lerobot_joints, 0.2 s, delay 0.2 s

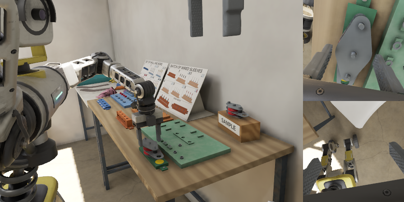R joints -22 147 49 78 -41 107 -148, 398 -243 1310, 0 0 -100, 0 -100 0, 110. L joints 101 63 -118 122 -96 72 -18, 358 260 906, 0 1 -100, 97 23 0, 67. Torso joints 433. Base. Camera 246 -583 1308, 15 95 -27, 98 -18 -9
{"right_j1.pos": -22.4, "right_j2.pos": 146.6, "right_j3.pos": 49.0, "right_j4.pos": 77.8, "right_j5.pos": -40.6, "right_j6.pos": 107.0, "right_j7.pos": -148.4, "right_grip.pos": 100, "left_j1.pos": 101.3, "left_j2.pos": 63.4, "left_j3.pos": -118.5, "left_j4.pos": 122.2, "left_j5.pos": -95.8, "left_j6.pos": 72.1, "left_j7.pos": -18.0, "left_grip.pos": 61, "t1.pos": 433.3, "forward.pos": 0.0, "left.pos": 0.0, "turn_left.pos": 0.0}

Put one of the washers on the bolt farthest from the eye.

{"right_j1.pos": -22.5, "right_j2.pos": 146.7, "right_j3.pos": 49.0, "right_j4.pos": 77.7, "right_j5.pos": -40.6, "right_j6.pos": 107.0, "right_j7.pos": -148.4, "right_grip.pos": 100, "left_j1.pos": 103.5, "left_j2.pos": 66.5, "left_j3.pos": -116.3, "left_j4.pos": 115.8, "left_j5.pos": -91.4, "left_j6.pos": 75.5, "left_j7.pos": -28.1, "left_grip.pos": 61, "t1.pos": 433.3, "forward.pos": 0.0, "left.pos": 0.0, "turn_left.pos": 0.0}
